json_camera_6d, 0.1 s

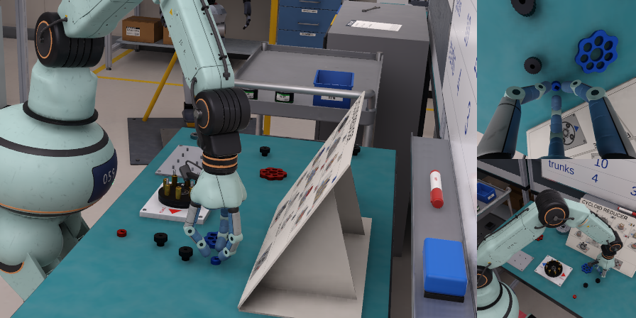R -38 157 1392, -4 94 35, 97 -4 22, 19, tips 0 -17 146, 15 9 147, -15 9 147. Base. Camera 656, 5 -94 -34
{"arm": {"position": [-0.038, 0.157, 1.392], "rotation": [-0.218, -0.346, 0.912, 0.975, -0.036, 0.220], "gripper": 0.019, "thumb": [0.000, -0.017, 0.146], "index": [0.015, 0.009, 0.147], "middle": [-0.015, 0.009, 0.147]}, "base": [0.000, 0.000, 0.000]}

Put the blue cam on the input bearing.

{"arm": {"position": [-0.039, 0.164, 1.395], "rotation": [-0.219, -0.345, 0.913, 0.975, -0.036, 0.220], "gripper": 0.019, "thumb": [0.000, -0.017, 0.146], "index": [0.015, 0.009, 0.147], "middle": [-0.015, 0.009, 0.147]}, "base": [0.000, 0.000, 0.000]}
